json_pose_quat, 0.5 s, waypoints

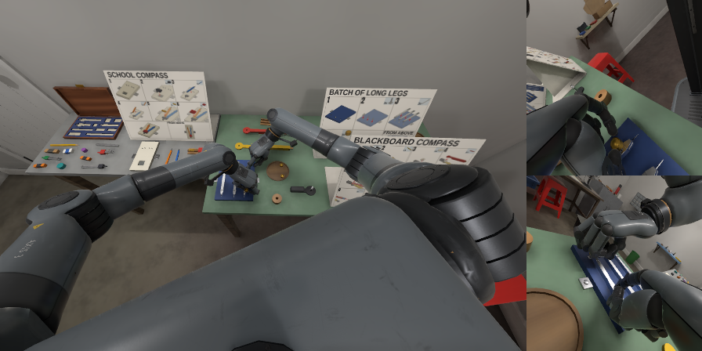R 515 -180 20, -2 15 -99, -12 98 15, 0, tips 35 77 94, 30 110 120, 6 40 65, -13 37 60. L 410 -85 23, 2 1 -100, 63 78 1, 9, tips 17 -28 107, 26 -64 109, 6 -44 75, -13 -40 67. Base. Head -24 61. Camera 109 -26 696, 44 -19 -88, -40 -92 0
{"right": {"position": [0.515, -0.180, 0.020], "rotation": [0.005, 0.061, -0.995, -0.075], "gripper": 0.000, "thumb": [0.035, 0.077, 0.094], "index": [0.030, 0.110, 0.120], "middle": [0.006, 0.040, 0.065], "ring": [-0.013, 0.037, 0.060]}, "left": {"position": [0.410, -0.085, 0.023], "rotation": [0.006, 0.333, 0.943, 0.006], "gripper": 0.009, "thumb": [0.017, -0.028, 0.107], "index": [0.026, -0.064, 0.109], "middle": [0.006, -0.044, 0.075], "ring": [-0.013, -0.040, 0.067]}, "base": [0.000, 0.000, 0.000], "head": [-0.413, 1.073]}

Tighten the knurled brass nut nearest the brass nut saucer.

{"right": {"position": [0.515, -0.181, 0.017], "rotation": [0.005, 0.061, -0.996, -0.070], "index": [0.030, 0.106, 0.122]}, "left": {"position": [0.403, -0.086, 0.023], "rotation": [0.001, 0.767, 0.642, 0.002], "thumb": [0.017, -0.029, 0.107], "index": [0.025, -0.063, 0.109], "middle": [0.006, -0.043, 0.074]}}
